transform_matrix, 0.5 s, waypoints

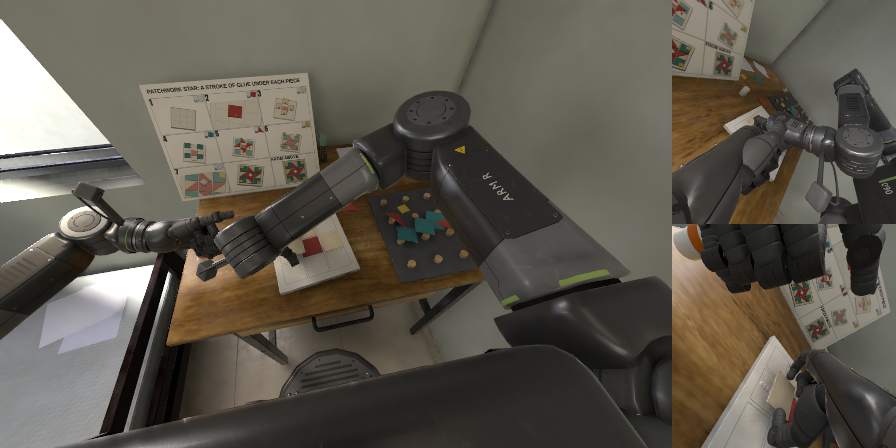R 367 38 1012, 4 -36 -93, 99 13 0, 27, tips 16 18 107, 16 77 108, 7 45 63, -10 42 56, -22 41 51. L 308 158 1110, -71 -69 -16, -70 68 20, 0, tips 54 -100 78, 23 -47 56, 6 -37 55, -11 -35 50, -28 -39 63. Base. Head -10 52. Camera 66 -11 1473, 60 -11 -79, -17 -98 0
right matrix: -0.122 0.992 0.044 0.367 0.925 0.130 -0.358 0.038 -0.361 -0.003 -0.933 1.012; gripper: 0.027; thumb: 0.016 0.018 0.107; index: 0.016 0.077 0.108; middle: 0.007 0.045 0.063; ring: -0.010 0.042 0.056; little: -0.022 0.041 0.051
left matrix: 0.030 -0.704 -0.710 0.308 -0.258 0.680 -0.686 0.158 0.966 0.203 -0.161 1.110; gripper: 0.000; thumb: 0.054 -0.100 0.078; index: 0.023 -0.047 0.056; middle: 0.006 -0.037 0.055; ring: -0.011 -0.035 0.050; little: -0.028 -0.039 0.063
base: 0.000 0.000 0.000
head: -0.176 0.908

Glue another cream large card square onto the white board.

right matrix: -0.105 0.994 0.037 0.364 0.927 0.111 -0.359 0.049 -0.361 -0.003 -0.933 0.991; gripper: 0.012; thumb: 0.017 0.028 0.105; index: 0.017 0.066 0.105; little: -0.021 0.041 0.052
left matrix: 0.030 -0.704 -0.709 0.308 -0.259 0.680 -0.686 0.159 0.966 0.204 -0.162 1.110; index: 0.023 -0.049 0.055; middle: 0.005 -0.041 0.054; ring: -0.012 -0.037 0.048; little: -0.028 -0.040 0.061
head: -0.174 0.905
